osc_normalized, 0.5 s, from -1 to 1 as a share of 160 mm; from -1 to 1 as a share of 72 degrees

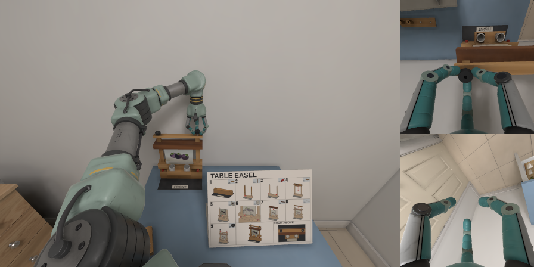R 474 -408 397, 43 -23 -87, 31 95 -10, 51, tips 0 -33 146, 29 16 147, -29 17 146. L 503 557 324, 2 1 -100, -97 24 -1, 23, tips 0 18 146, 21 -12 146, -15 -8 146. Base. Head 48 31. Camera 86 68 694, 57 64 -51, 74 -67 0

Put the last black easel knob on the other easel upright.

[0.000, 0.000, 0.000, 0.000, 0.000, 0.000, 0.29, 0.000, 0.000, 0.000, 0.000, 0.000, 0.000, 0.000, 0.000, 0.000, -0.002, -0.001, -0.011, 0.000, 0.000, 0.000, 0.60, 0.006, 0.060, 0.018, 0.035, -0.022, 0.015, -0.055, -0.036, 0.023, 0.000, 0.000, 0.000, 0.000, 0.000]
